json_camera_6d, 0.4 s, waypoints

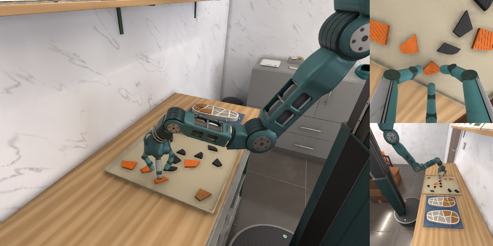R -95 174 815, 0 85 52, 92 20 -33, 43, tips 0 -30 153, 26 15 152, -26 15 152. Base. Camera 622, 1 -86 -51
{"arm": {"position": [-0.095, 0.174, 0.815], "rotation": [0.391, -0.480, 0.785, 0.920, 0.205, -0.333], "gripper": 0.043, "thumb": [0.000, -0.030, 0.153], "index": [0.026, 0.015, 0.152], "middle": [-0.026, 0.015, 0.152]}, "base": [0.000, 0.000, 0.000]}

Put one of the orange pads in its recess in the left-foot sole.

{"arm": {"position": [-0.093, 0.209, 0.829], "rotation": [0.391, -0.465, 0.794, 0.920, 0.207, -0.332], "gripper": 0.043, "thumb": [0.000, -0.029, 0.153], "index": [0.026, 0.015, 0.152], "middle": [-0.026, 0.015, 0.152]}, "base": [0.000, 0.000, 0.000]}
